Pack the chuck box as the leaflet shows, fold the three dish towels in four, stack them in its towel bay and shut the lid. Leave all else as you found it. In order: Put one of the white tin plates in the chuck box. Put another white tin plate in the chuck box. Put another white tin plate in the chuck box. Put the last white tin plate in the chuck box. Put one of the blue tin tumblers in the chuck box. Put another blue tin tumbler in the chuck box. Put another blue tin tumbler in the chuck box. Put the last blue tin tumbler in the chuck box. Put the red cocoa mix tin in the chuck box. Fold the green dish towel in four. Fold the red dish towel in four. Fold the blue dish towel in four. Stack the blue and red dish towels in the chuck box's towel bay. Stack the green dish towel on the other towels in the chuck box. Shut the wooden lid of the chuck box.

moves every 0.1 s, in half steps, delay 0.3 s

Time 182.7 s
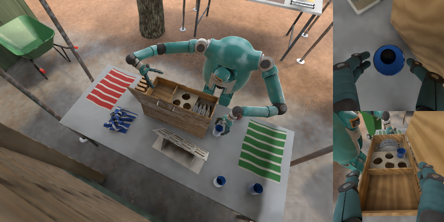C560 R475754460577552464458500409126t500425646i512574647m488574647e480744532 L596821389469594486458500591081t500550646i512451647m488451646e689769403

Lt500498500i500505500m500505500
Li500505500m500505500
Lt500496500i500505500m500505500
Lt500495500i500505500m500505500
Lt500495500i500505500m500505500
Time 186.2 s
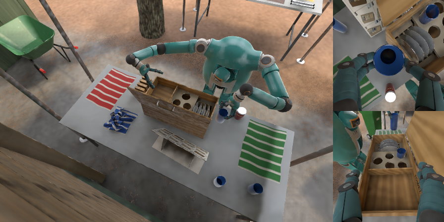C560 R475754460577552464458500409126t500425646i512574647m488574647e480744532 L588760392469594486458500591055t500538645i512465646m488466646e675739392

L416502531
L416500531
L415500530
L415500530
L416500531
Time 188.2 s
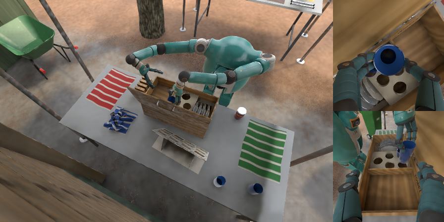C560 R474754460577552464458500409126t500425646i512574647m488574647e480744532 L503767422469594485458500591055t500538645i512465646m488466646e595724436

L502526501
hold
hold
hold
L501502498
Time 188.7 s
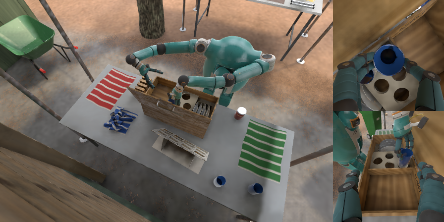C560 R475754460577552464458500409126t500425646i512574647m488574647e480744532 L502777422469594485458500591055t500538645i512465646m488466646e595730436

L504506495
L505508497
L505508497
L505508497
L505508497
hold
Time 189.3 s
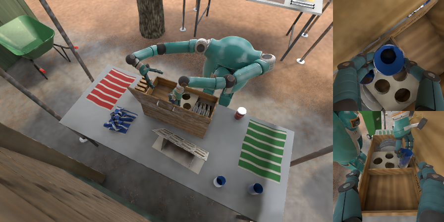C560 R475754460577552464458500409126t500425646i512574647m488574647e480744532 L503778422469594485458500591055t500538645i512465646m488466646e595731434

hold
hold
L499504502
L499508502
L500510500
L500510500
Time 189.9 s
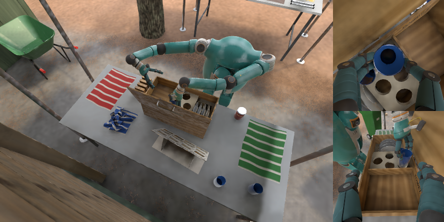C560 R475754460577552464458500409126t500425646i512574647m488574647e480744532 L504779421469594485458500591055t500538645i512465646m488466646e596732433

L500510500
L500510500
L500506500
hold
hold
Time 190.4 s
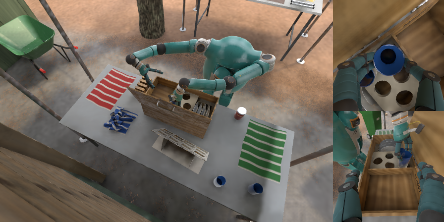C560 R475754460577552464458500409126t500425646i512574647m488574647e480744532 L504782421469594485458500591055t500538645i512465646m488466646e596733433

L500506500
L500514500
L500518500
L500518500
L502518501
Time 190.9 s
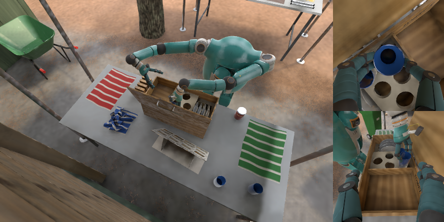C560 R475754460577552464458500409126t500425646i512574647m488574647e480744532 L504784421469594485458500591055t500538645i512465646m488466646e596734433

L502518501
L500518500
L500518500
L500518500
L500518500
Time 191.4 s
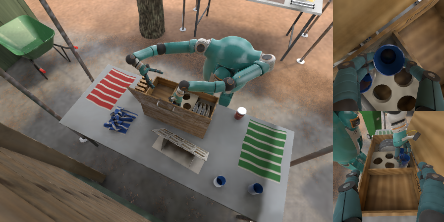C560 R475754460577552464458500409126t500425646i512574647m488574647e480744532 L504789421469594485458500591055t500538645i512465646m488466646e597737433

L500518500
L500516500
hold
L500502500
hold
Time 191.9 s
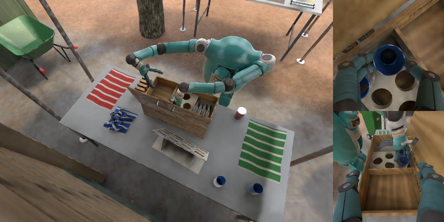C560 R475754460577552464458500409126t500425646i512574647m488574647e480744532 L504794421469594485458500591055t500538645i512465646m488466646e597739433

hold
L500500500t500491499i500508499m500507499
Lt500501500i500501500m500501500
Lt500502500i500498500m500498500
Lt500502500i500497500m500497500
Lt500503500i500496500m500496500
Lt500504500i500494500m500493500
hold
Lt500501500
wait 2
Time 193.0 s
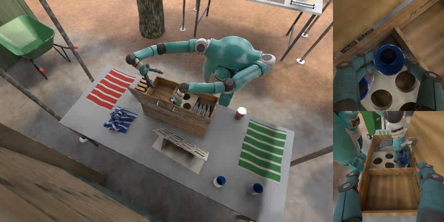C560 R475754460577552464458500409126t500425646i512574647m488574647e480744532 L504794421469594485458500591064t500543645i512461647m488462646e597740434

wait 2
L504484501
L507468504e509494484
L509460505e509492484
L509462505
L509460502
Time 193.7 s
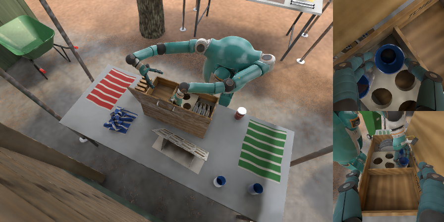C560 R474754460577552464458500409126t500425646i512574647m488574647e480744532 L504792421469594485458500591069t500544645i512458646m488458646e597740433

L507464504
L504476501
hold
hold
hold
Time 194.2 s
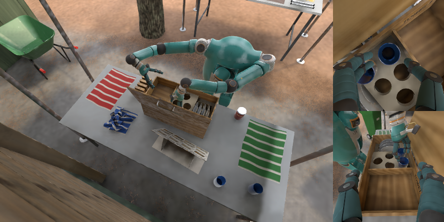C560 R475754460577552464458500409126t500425646i512574647m488574647e480744532 L506782422469594485458500591069t500544645i512458646m488458646e599736429

L531492492500498503500t500507500i500492500m500492500
L564484483498494506500
L584482474496492507500
L591480472496490507500m500497500
L594480472496490507500i500499500
L593480474496490507500e584516440
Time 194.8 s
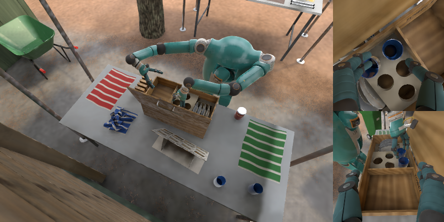C560 R474754460577552464458500409126t500425646i512574647m488574647e480744532 L513780421467593484456500590078t500548645i512453647m488453646e606737420

L593480474496490507500e582516449
L596480474498490506500e583512455
L594482469496490505500
L592484465495490506500
L587490459495488506500
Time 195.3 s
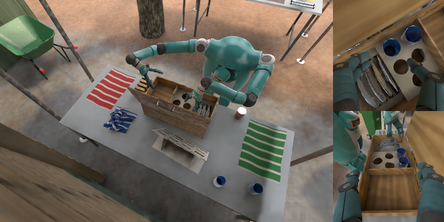C560 R475754460577552464458500409126t500425646i512574647m488574647e480744532 L537775414461589477448500586083t500551645i512450647m488450646e628741402

L584496450496484505500
L579500441496484505500
L574504437493484505500
L574506437493482505500
L573504439495482503500
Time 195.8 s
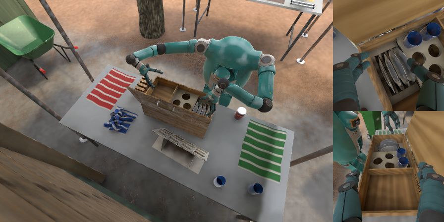C560 R475754460577552464458500409126t500425646i512574647m488574647e480745532 L561771403459586468439500579083t500551645i512450647m488450646e651743393

L573504436495482503500
L573504436493482505500
L573504436493482505500
L573506436493484505500
L565508432496484505500
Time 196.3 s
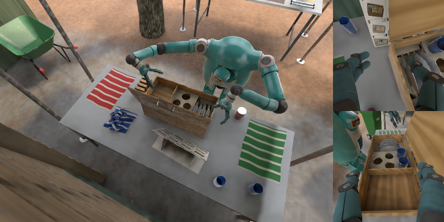C560 R475754460577552464458500409126t500425646i512574647m488574647e480745532 L581772386461582458427501568083t500551645i512450647m488450646e674744392

L553512425496484505500
L531518416495486503500
L510524411496488502500
L494528408497490500500
L485528409497492500500
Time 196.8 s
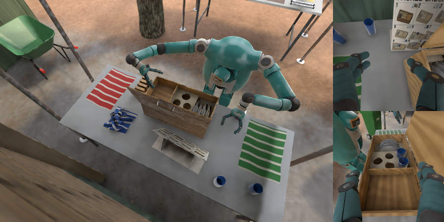C560 R475754460577552464458500409126t500425646i512574647m488574647e480745532 L599774367464578448417500556083t500551645i512450647m488450646e694744396

L482528409497494500500
L481528408497494500500
L480530409499492502500
L480530409499492502500
L480530409496494502500
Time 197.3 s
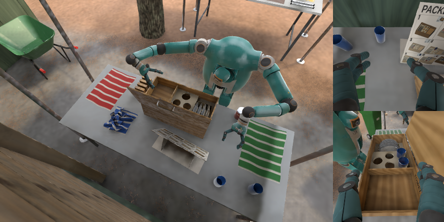C560 R475754460577552464458500409126t500425646i512574647m488574647e480744532 L598781343468576443413500549083t500551645i512450647m488450646e689748395

L481528411496494502500
L486522436
L492508469
L497500495
hold
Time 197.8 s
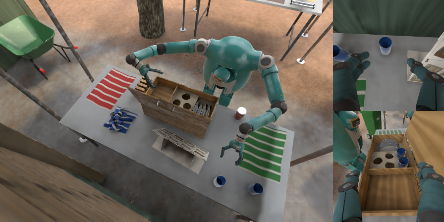C560 R475754460577552464458500409126t500425646i512574647m488574647e480744532 L594789318471575441410500543083t500551645i512450647m488450646e674750393

L499502502500498500500
hold
R498504499 L500506500
R500522497503500500500e498526490 L500532500503500497500e502518491
R498544496504500498500e495556488 L500560503505500497500e508538478
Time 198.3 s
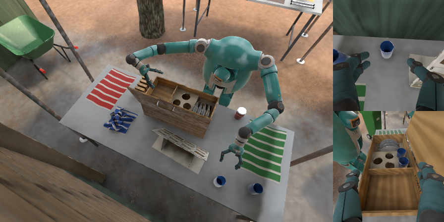C560 R475754460577552464458500409126t500425646i512574647m488574647e480744532 L593790314471575440410500543083t500551645i512450647m488450646e670750393

R498558496504500495500e492574491 L500574503e519552469
R498548499e493570496 L500548497e523548470
R503538503499500502500e494566498 L498528499e519542474
R503530505496500502500e495562496 L498516499496500502500e517538477
R502514504496500502500e494550498 L500500497496500502500e515532479
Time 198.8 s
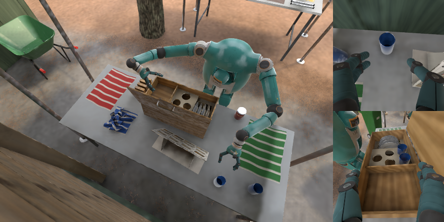C560 R474763459578552465458503409126t500425646i512574647m488574647e479755530 L593803315473577442409500542083t500551645i512450647m488450646e672758389

R500498503496498502500 L498484496496500502500
R502492501 L498486499
hold
hold
hold
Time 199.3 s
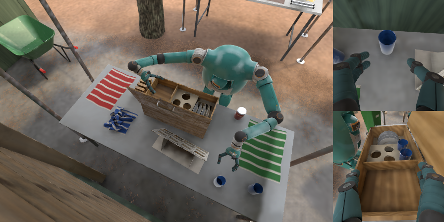C560 R474770460577552464458500409126t500425646i512574647m488574647e478769529 L593807314472575440409500542083t500551645i512450647m488450646e676767384

L498512487
L492520475
L489522470
L489522470
L490524471
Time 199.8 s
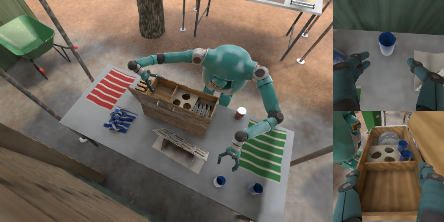C560 R475769460577552464458500409126t500425646i512574647m488574647e478768529 L592806313472575440409500542083t500551645i512450647m488450646e675767384

L490522471499500502500
L490522471
L490522471
L490522471
L489522473
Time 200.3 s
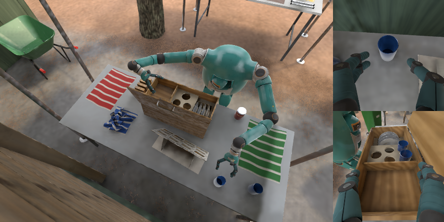C560 R475769460577552464458500409126t500425646i512574647m488574647e478768529 L589811305472575440409500542083t500551645i512450647m488450646e667769383

L489526473
L489526473
L489528475
L491526479
L495518488
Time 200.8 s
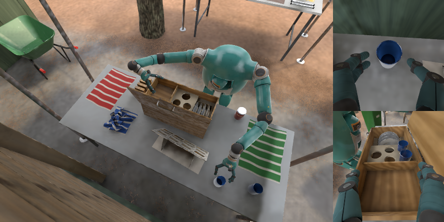C560 R475769460577552464458500409126t500425646i512574647m488574647e478768529 L587817297471574440409500542083t500551645i512450647m488450646e658770384

hold
hold
hold
hold
hold
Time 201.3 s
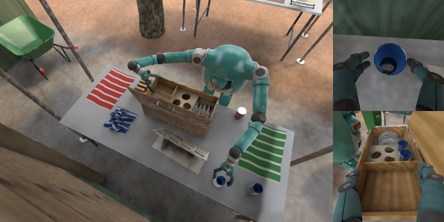C560 R475769460577552464458500409126t500425646i512574647m488574647e478768529 L585822292471574439409500543083t500551645i512450647m488450646e649771385

L500500500
L498498499
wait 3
Lt500495500i500504500m500505500
Li500505500
Lt500495500i500505500m500505500
Li500505500m500505500
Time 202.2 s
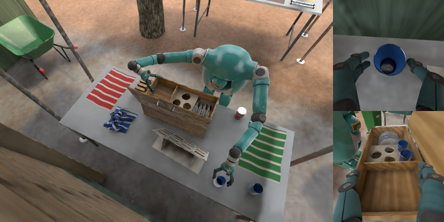C560 R475769460577552464458500409126t500425646i512574647m488574647e478768529 L584822292471574439409500542083t500551645i512450647m488450646e649771385

Li500505500m500505500
Lt500499500i500505500m500505500
Lt500498500i500505500m500505500
Lt500495500i500505500m500505500
Lt500495500i500505500m500505500
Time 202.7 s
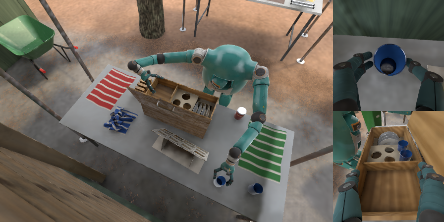C560 R475769460577552464458500409126t500425646i512574647m488574647e478768529 L584822292471574439409500542071t500545645i512457647m488458646e649771385

Lt500495500i500505500m500505500
Lt500495500i500505500m500505500
Lt500501500i500505500m500501500
Lt500496500i500502500m500502500
Lt500489499i500507499m500507499
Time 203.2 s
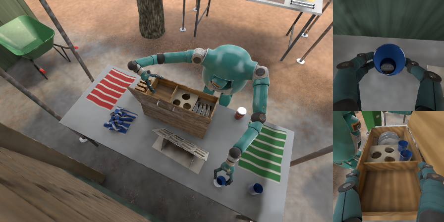C560 R475769460577552464458500409126t500425646i512574647m488574647e478768529 L584822292471574439409500542060t500541645i512464647m488464647e649771385

Lt500481497i500511498m500512498
Lt500481496i500513497m500514497
Lt500481496i500515497m500515497
Lm500516497
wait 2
L502486501
L503474503
L505464507
L507462514
L511458527500502500500
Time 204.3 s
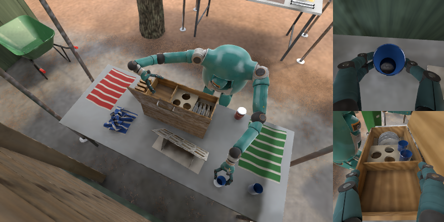C560 R475769460577552464458500409126t500425646i512574647m488574647e478768529 L585821292471574440409500542056t500539645i512465647m488465646e650770385

L516456543500504500500
L523454556500504500500
L525452563500506500500
L525454566501506498500
L524454565503504500500
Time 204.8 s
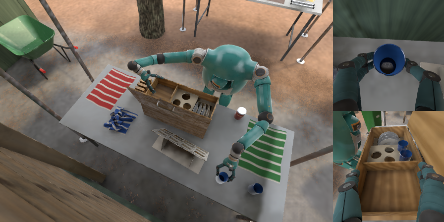C560 R475769460577552464458500409126t500425646i512574647m488574647e478768529 L587811298471574440410500543056t500539645i512465647m488465646e661767383

L524454565502504501500
L525454566500506500500
L525454566500506500500
L522458561
L513474537503504500500
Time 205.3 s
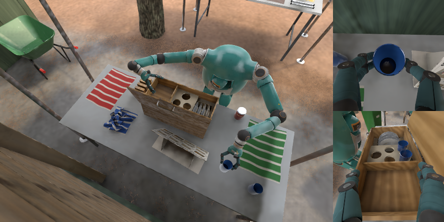C560 R475769460577552464458500409126t500425646i512574647m488574647e478768529 L594799316469574441412500547056t500539645i512465647m488465646e679763384

L505490512
hold
hold
hold
hold
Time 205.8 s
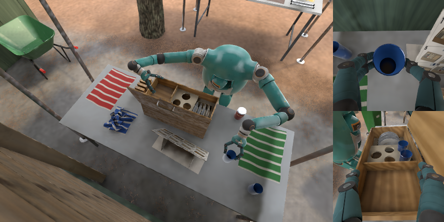C560 R475769460577552464458500409126t500425646i512574647m488574647e478768529 L599791328466575442414500550056t500539645i512465647m488465646e689758386

L499498502
hold
L500498500
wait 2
R500492500 L500490500499500502500
R500474503497500500500e503478503 L500466500496500502500e498484506
R502452504496500502500e506458505 L500444500e496464515
R502440504e506442505 L500430500496498502500e494446519
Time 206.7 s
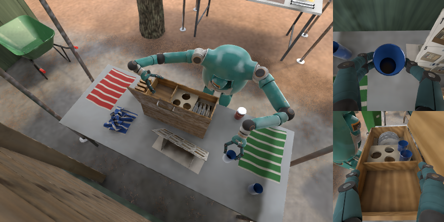C560 R475769460577552464458500409126t500425646i512574647m488574647e478768529 L599790328466575443414500550056t500539645i512465647m488465646e689758386

R502448501499500502500e506442502 L502448504e493450520
R500456500e507444504 L500460503e492454522
R498472499501502498500e510448501 L501478498501500498500e491458526
R498498496505502497500e511466496 L501512498505500497500e487476525
R498512496e505486494 L498522499
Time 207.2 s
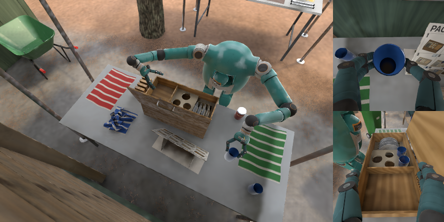C560 R475757461577552463458497409126t500425646i512574647m488574647e479757530 L599776328466572440413500550056t500539645i512465647m488465646e688748389

R498512496503500500500
hold
L500488500
hold
L502488523500508500500
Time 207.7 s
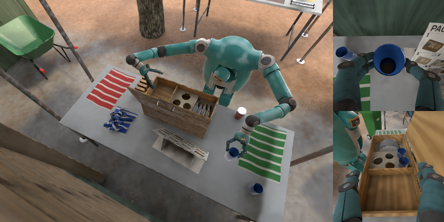C560 R475755460578552464458500409126t500425646i512574647m488574647e481749529 L599777328467575442413500550056t500539645i512465647m488465646e685743394

L506476555500520500500
L509468579500528500500
L511468586500530500500
L510468584500530500500
L507468585502530501500
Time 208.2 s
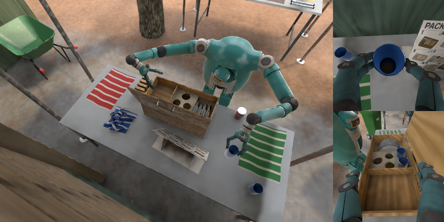C560 R474754460577552464458500409126t500425646i512574647m488574647e480749529 L599774333463574444417500556056t500539645i512465647m488465646e689742394

L507468585502532501500
L510468584500532500500
L510468584500530500500
L507470585500530500500
L494474581502530501500
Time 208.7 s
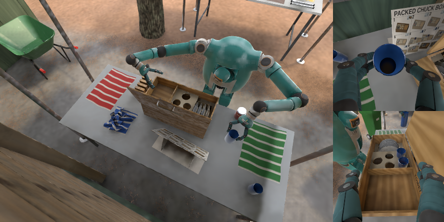C560 R474754460577552464458500409126t500425646i512574647m488574647e480749529 L601766357449574457436500576056t500539645i512465647m488465646e703737399

R500500500 L474480577502528501500
L455486569500524500500
L438494561500520500500
L431500554500520500500
L429500556500520500500
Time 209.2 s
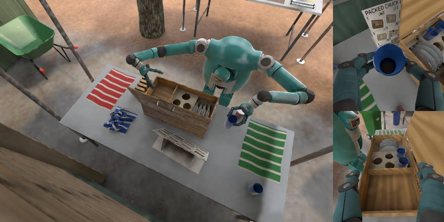C560 R475754460577552464458500409126t500425646i512574647m488574647e480749529 L600759379439574472459500591056t500539645i512465647m488465646e709732402

L429500556502518501500
L429498556502518501500
L431500554500518500500
L431500554500518500500
L428500554500518500500
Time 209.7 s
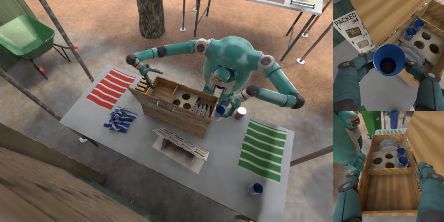C560 R475754460577552464458500409126t500425646i512574647m488574647e480749529 L582759395435574484476500597056t500539645i512465647m488465646e692736395

L428500554499518502500
L431500554500518503500
L431500554502518501500
L429498556500518500500
L429500556500518500500
